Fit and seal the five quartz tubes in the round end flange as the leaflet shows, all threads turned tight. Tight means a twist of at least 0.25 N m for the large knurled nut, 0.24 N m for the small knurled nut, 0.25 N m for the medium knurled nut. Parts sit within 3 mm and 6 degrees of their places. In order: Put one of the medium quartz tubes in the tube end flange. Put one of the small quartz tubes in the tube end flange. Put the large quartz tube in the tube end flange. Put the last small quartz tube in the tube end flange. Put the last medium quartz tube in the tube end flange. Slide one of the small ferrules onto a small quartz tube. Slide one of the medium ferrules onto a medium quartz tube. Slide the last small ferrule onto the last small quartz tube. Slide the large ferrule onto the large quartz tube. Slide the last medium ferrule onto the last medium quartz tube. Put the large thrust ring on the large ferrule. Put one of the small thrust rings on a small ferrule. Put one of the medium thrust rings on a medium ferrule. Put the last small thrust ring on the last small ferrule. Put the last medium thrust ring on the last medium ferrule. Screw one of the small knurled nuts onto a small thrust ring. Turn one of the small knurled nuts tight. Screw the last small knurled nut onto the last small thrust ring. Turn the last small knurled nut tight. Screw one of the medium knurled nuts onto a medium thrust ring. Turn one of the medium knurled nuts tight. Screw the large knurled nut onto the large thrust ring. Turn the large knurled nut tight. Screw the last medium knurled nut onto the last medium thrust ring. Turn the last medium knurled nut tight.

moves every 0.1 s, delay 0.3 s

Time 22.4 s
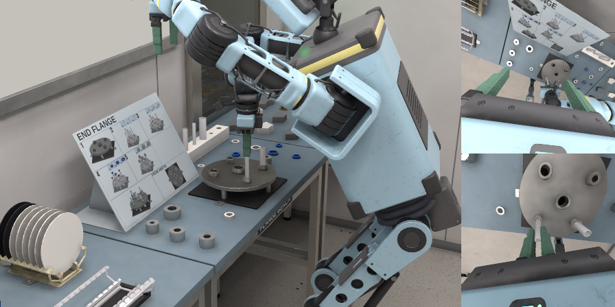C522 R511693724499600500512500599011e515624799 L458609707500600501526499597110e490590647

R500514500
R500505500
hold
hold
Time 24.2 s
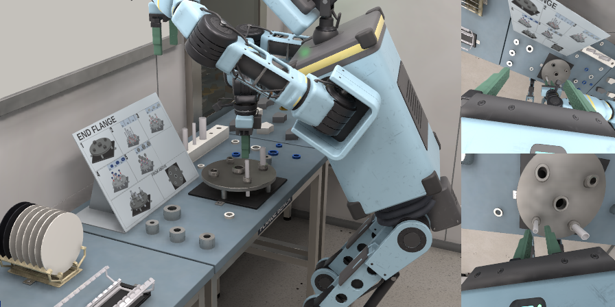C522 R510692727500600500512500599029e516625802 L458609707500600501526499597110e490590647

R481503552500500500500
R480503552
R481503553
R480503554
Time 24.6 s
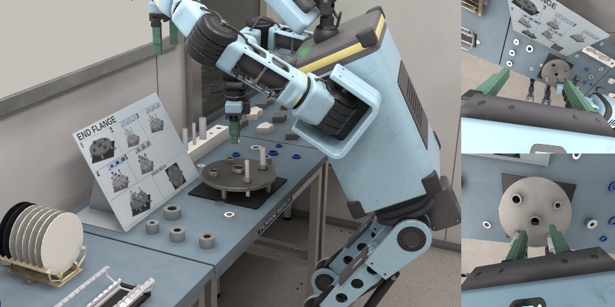C522 R502689749500600500512500599045e526623821 L458609707500600501526499597110e489590647

R480503552500500501500e523501521
R480503552
R480502552
R480502554
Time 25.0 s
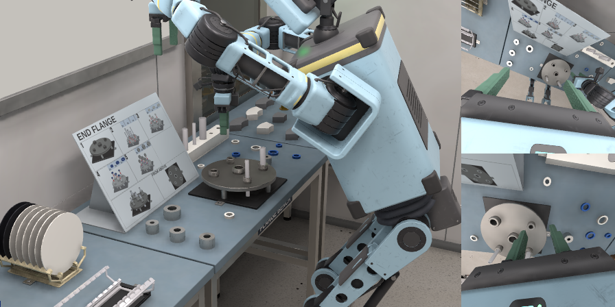C522 R494690772500600500512500599045e538626834 L458609707500600501526499597110e490590647

R481502554
R481502552
R481501550e506500504
R483502542501500501500
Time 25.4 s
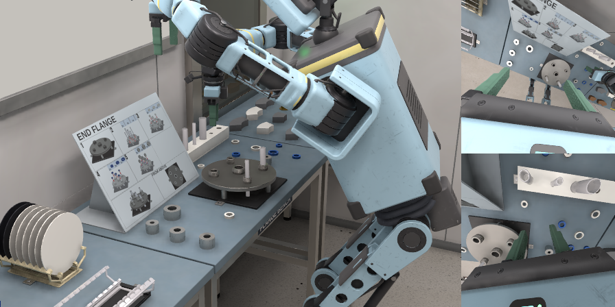C522 R486691795500600499512501599045e546627842 L458609707500600501526499597110e490590647

R488503531
R493503518
R497501507
hold
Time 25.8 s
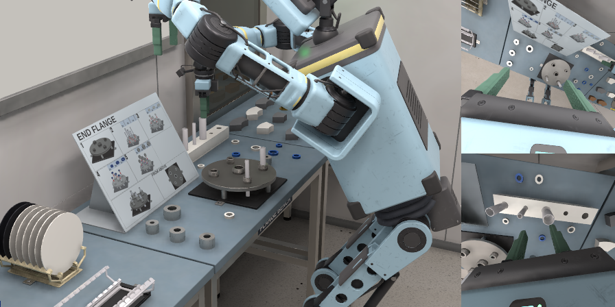C522 R478692817500600499512501599045e550628844 L458609707500600501526499597110e490590647

hold
R500501500
hold
hold
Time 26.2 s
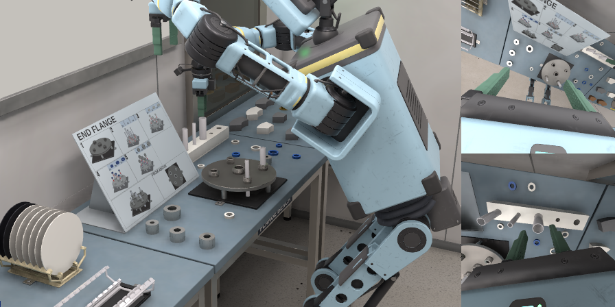C522 R477693822500600500512500599045e550629844 L458609707500600501526499597110e490590647

hold
R500505500
R500512500
R500518500
R500520499
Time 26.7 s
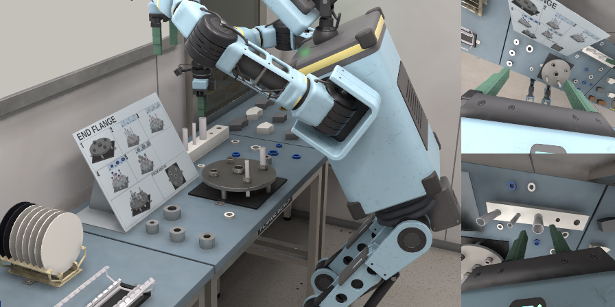C522 R477693822500600500512500599045e550629844 L458609707500600501526499597110e490590647

R500518499
R500515500
R500508500
R500503500
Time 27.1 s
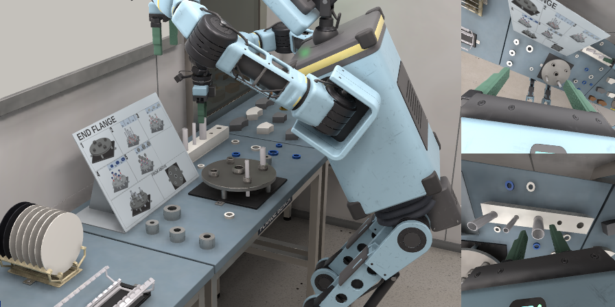C522 R477700822500600500512500599045e549632844 L458609707500600501526499597110e490590647

R500500500
R500500500500500500476
hold
hold
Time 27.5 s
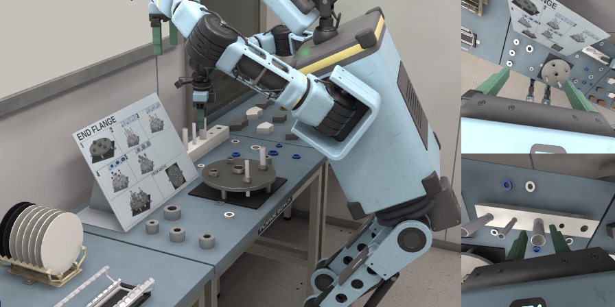C522 R477704822500600500512500599045e549634843 L458609707500600501526499597110e490590647

hold
R500498500
R500491500
R500482500500500500496
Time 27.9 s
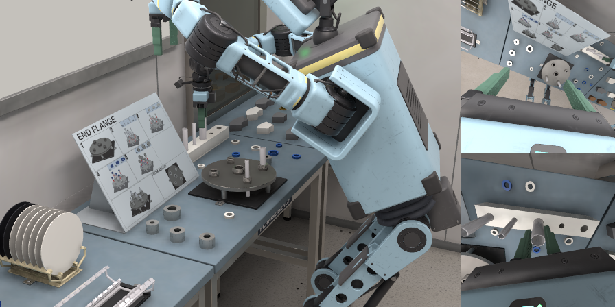C522 R477704822500600500512500599025e549634843 L458609707500600501526499597110e490590647

R500473500
R500466500e501483500
R502461497
R504460491
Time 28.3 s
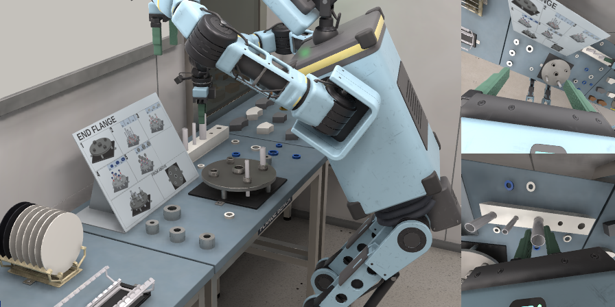C522 R477699822500600500512500599024e549632844 L458609707500600501526499597110e490590647

R509465478
R513472465
R516482456
R519491451e493491495
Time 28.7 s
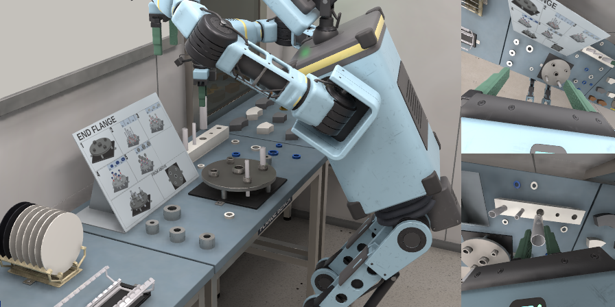C522 R478682819499600500512500599024e550625844 L458609707500600501526499597110e490590647

R519497450e491492492
R519500450499500499500e488494490
R519502450
R520504450
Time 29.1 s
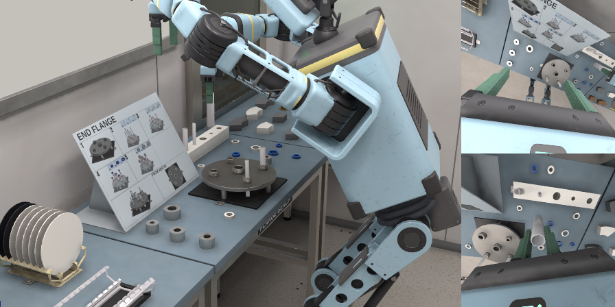C522 R485675799499600501512499599024e549621842 L458609707500600501526499597110e490590647

R519505450
R519506450
R519506450500500499500e475496476
R519507451e475495473
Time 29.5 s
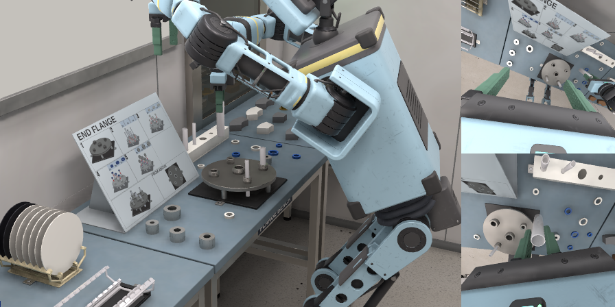C522 R493676777500600500512500599024e543619837 L458609707500600501526499597110e490590647

R518508453e476497471
R517510457e477500471
R512511467
R508510479
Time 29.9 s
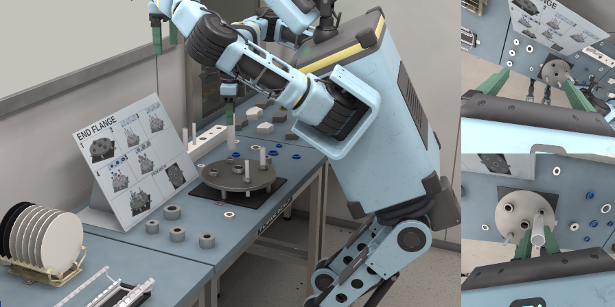C522 R501679755500600500512500599024e532617827 L458609707500600501526499597110e490590647

R504506491
R501502498
hold
hold
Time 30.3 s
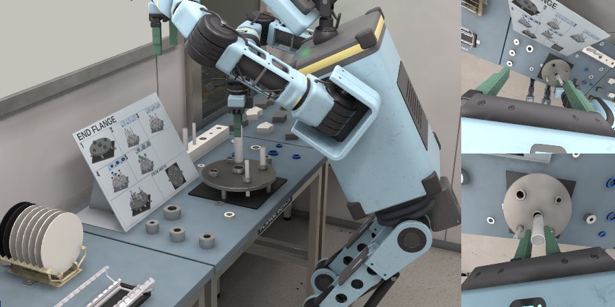C522 R505683743500600500512500599024e524618817 L458609707500600501526499597110e490590647

hold
R499505500
R499510500
R499511500
R500510500
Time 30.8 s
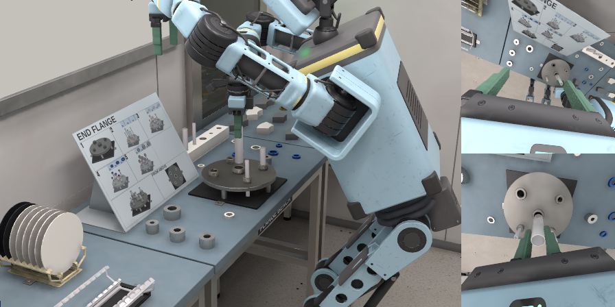C522 R505684743500600500512500599024e524618816 L458609707500600501526499597110e490590647

R500512500
R500516500
R500522500
R500527500
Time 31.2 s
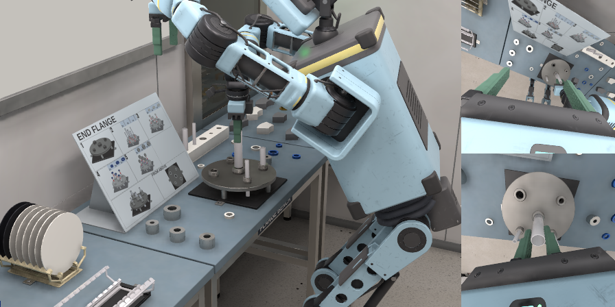C522 R505688743500600500512500599024e523621816 L458609707500600501526499597110e490590647

R500527500
R500524500e498510498
R500514500
hold
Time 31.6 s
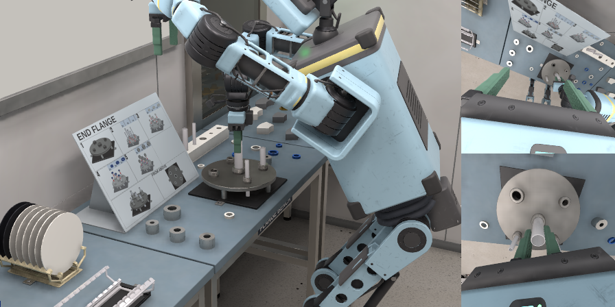C522 R505697743500600500512500599024e522627816 L458609707500600501526499597110e490590647

R500502500
hold
hold
R500502500500500500515
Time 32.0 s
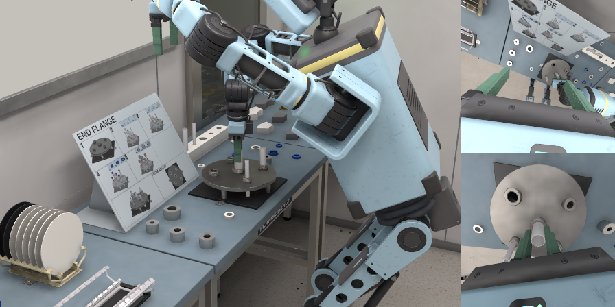C522 R505703743500600500512500599024e522629815 L458609707500600501526499597110e490590647

hold
hold
hold
R500494500
R500485500
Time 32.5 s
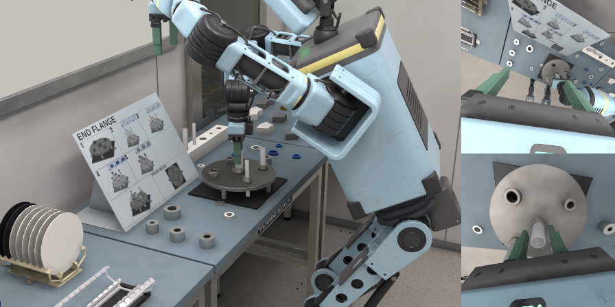C522 R505704743500600500512500599039e521629815 L458609707500600501526499597110e490590647

R499476502
R498470504
R492471514500500500493
R484479528
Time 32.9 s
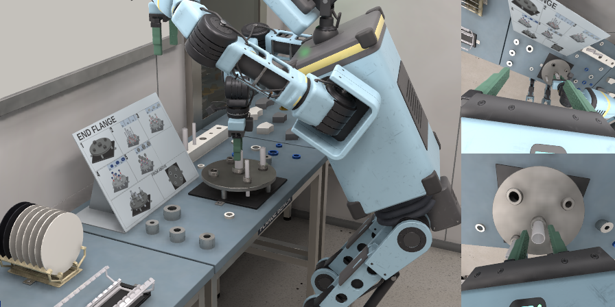C522 R505700743500600500512500599039e522628815 L458609707500600501526499597110e490590647

R477489540
R475498545
R474502547e520502524
R474504547e518502520
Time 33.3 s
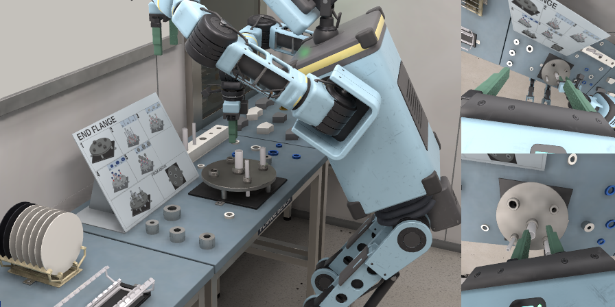C522 R500689751500600500512500599032e526622821 L458609707500600501526499597110e490590647

R473504547e516503517
R473504547
R473503547500500501500
R474503547
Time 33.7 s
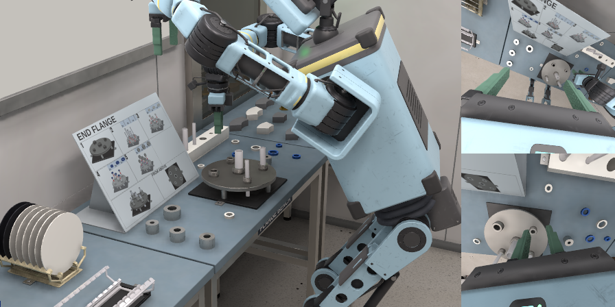C522 R489690772500600500512500599032e535623831 L458609707500600501526499597110e490590647

R474503547
R474502545
R478503538
R485504527
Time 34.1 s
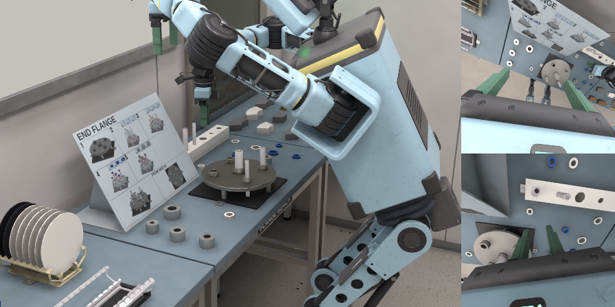C522 R478691793500600499512501599032e540626836 L458609707500600501526499597110e490590647

R491503515501500501500
R496501506
hold
hold
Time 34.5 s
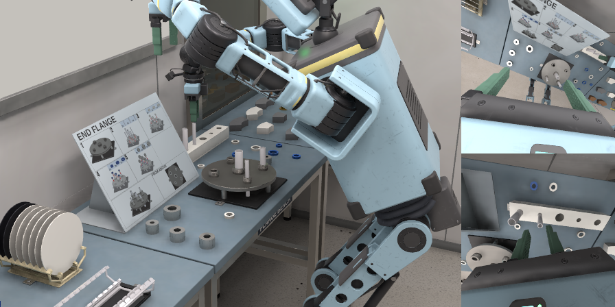C522 R470693808500600499512501599032e540628837 L458609707500600501526499597110e490590647

hold
hold
R500506500
R500513500e499501499
R500519499e497505498
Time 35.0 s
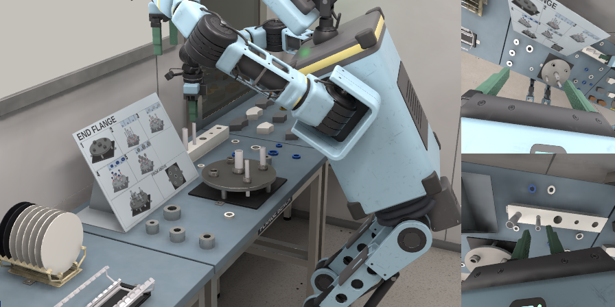C522 R470693808500600500512500599032e540628837 L458609707500600501526499597110e490590647

R500519499
R500519500
R499514500
R500509500
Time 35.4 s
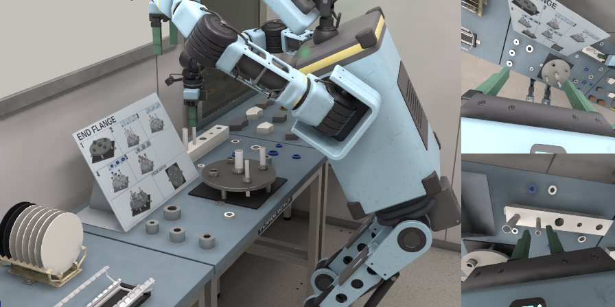C522 R470699808500600500512500599032e540629837 L458609707500600501526499597110e490590647

hold
hold
R500499500500500500477
hold
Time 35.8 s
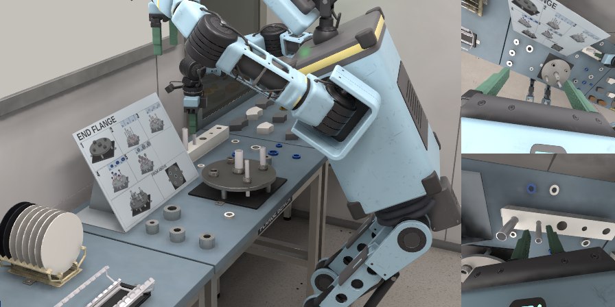C522 R470704808500600500512500599032e539633836 L458609707500600501526499597110e490590647

R500500500
hold
R500499500
R500490500
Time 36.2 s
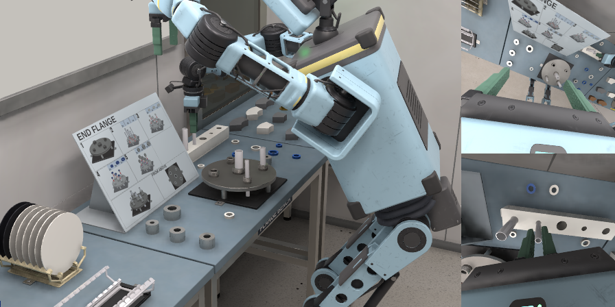C522 R470704808500600500512500599012e539633836 L458609707500600501526499597110e490590647

R500480500500500500497
R500471500
R501466499
R503462495
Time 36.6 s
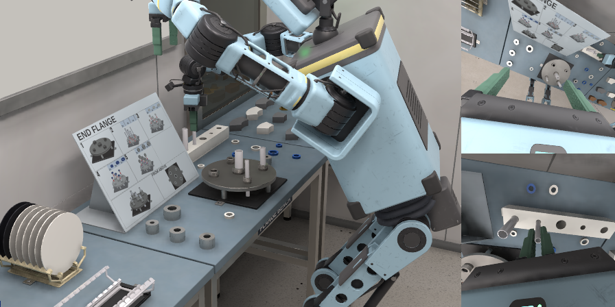C522 R470701808500600500512500599012e539632837 L458609707500600501526499597110e490590647

R508464488
R517472475e504484501
R526483462e503485500
R530493456
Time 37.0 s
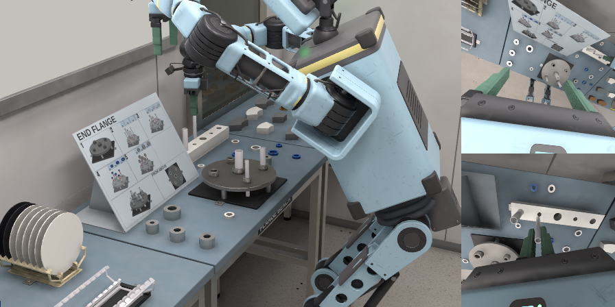C522 R471686807499600500512500599011e541626837 L458609707500600501526499597110e490590647

R531500454500500499500
R531504452
R531504453
R531505454e488496489
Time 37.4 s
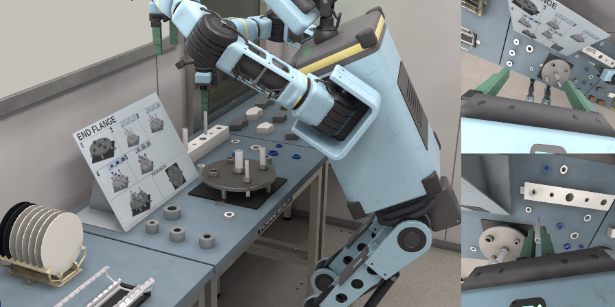C522 R482679790499600501512500599011e542620837 L458609707500600501526499597110e490590647

R528506458e486495486
R522507467
R514506478
R507504490499500499500
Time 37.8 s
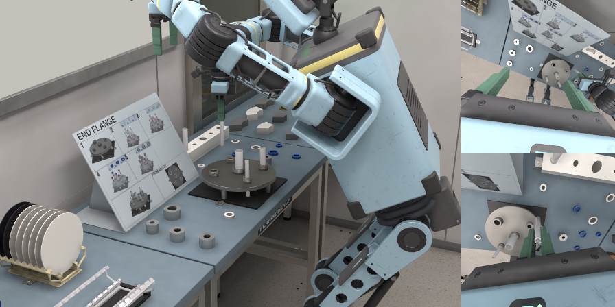C522 R494681770499600501512499599011e538619834 L458609707500600501526499597110e490590647

hold
R500500500
hold
hold
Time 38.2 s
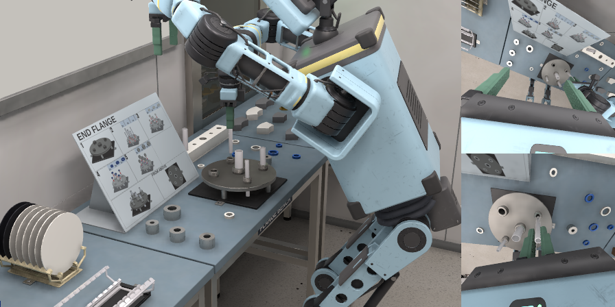C522 R500684762500600500512500599011e534619829 L458609707500600501526499597110e490590647

R499505500
R499510500
R499511500
R500510500
R500512500
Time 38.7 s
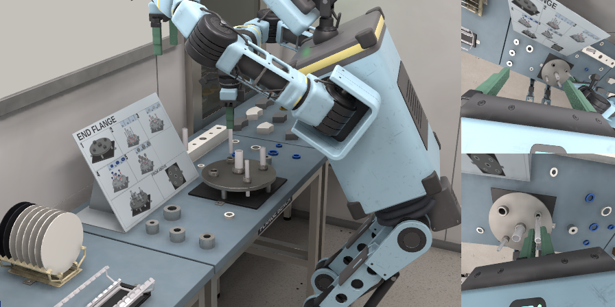C522 R499684762500600500512500599011e534619830 L458609707500600501526499597110e490590647

R500516500
R500522500
R500527499
R500527500e496512497
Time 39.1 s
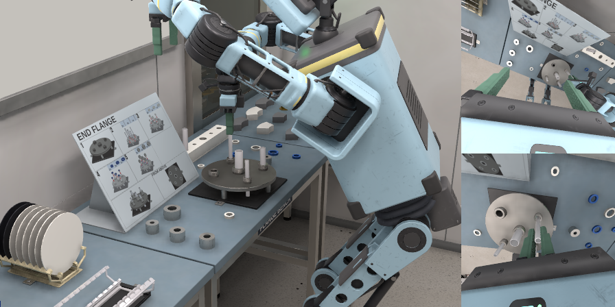C522 R499689762500600500512500599011e533622829 L458609707500600501526499597110e490590647

R500524500
R500514500
hold
hold
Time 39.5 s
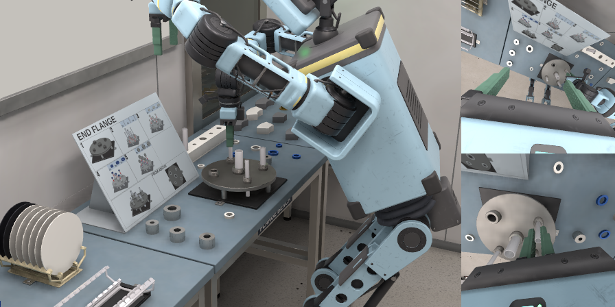C522 R499700762500600500512500599011e532628829 L458609707500600501526499597110e490590647

hold
hold
R500501500500500500515
hold
R500501500
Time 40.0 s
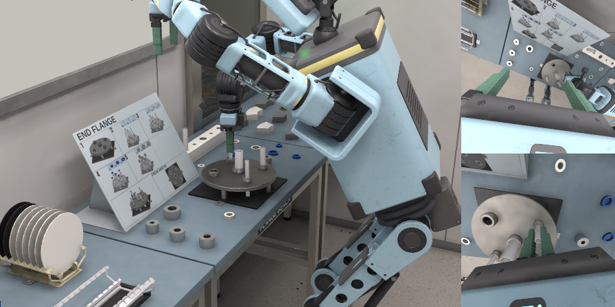C522 R499703762500600500512500599011e531629828 L458609707500600501526499597110e490590647

hold
R500495500
R500486500
R499479501
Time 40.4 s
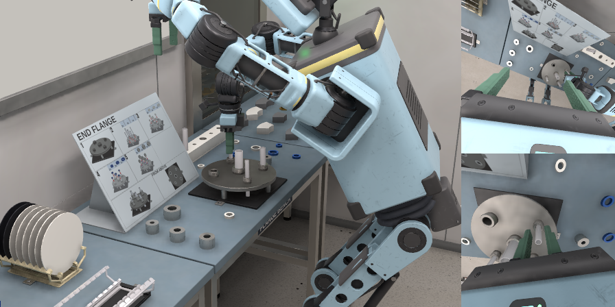C522 R499704761500600500512500599026e531629828 L458609707500600501526499597110e490590647

R498477502
R491480508500500500512
R479484518
R469489527e506494505
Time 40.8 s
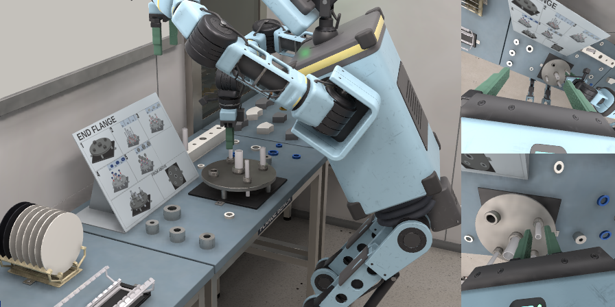C522 R499698762500600500512500599026e532627829 L458609707500600501526499597110e490590647

R463495533e505498505
R459499535e502501502
R458502537
R458501536
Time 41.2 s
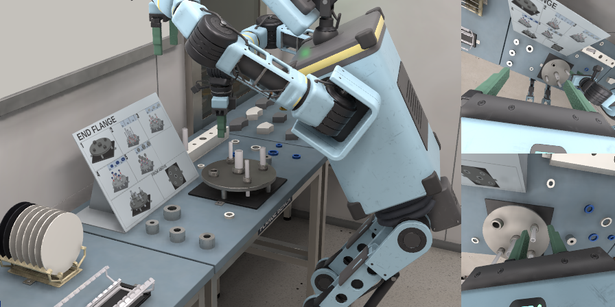C522 R491691769500600500512500599038e534624831 L458609707500600501526499597110e490590647

R461504535
R466502529
R476504521500500502500
R486504512
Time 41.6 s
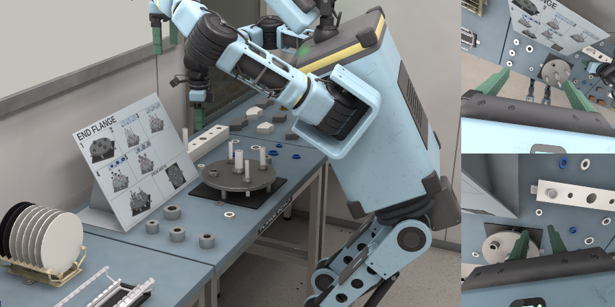C522 R474691785501600500512500599038e534625831 L458609707500600501526499597110e490590647

R494502505
R498500500501500500500
hold
R500500500
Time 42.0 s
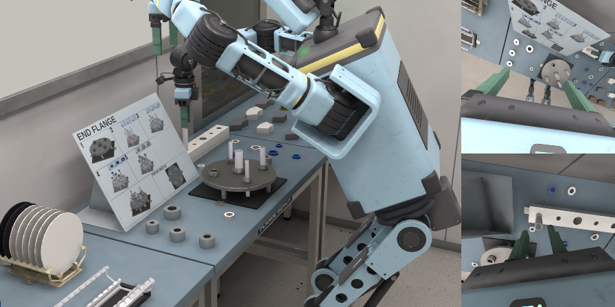C522 R463693795500600499512501599038e532628828 L458609707500600501526499597110e490590647

hold
hold
hold
R500506500
R500512500
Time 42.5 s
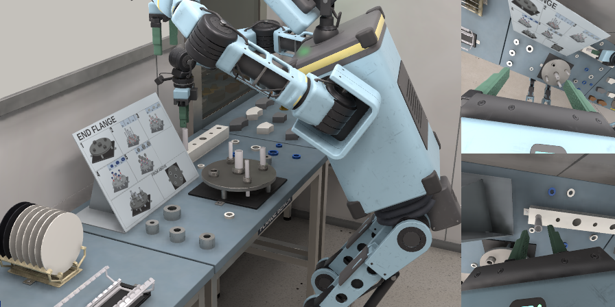C522 R463693795500600500512500599038e531628828 L458609707500600501526499597110e490590647

R500518500
R500520500
R501519499
R500515500
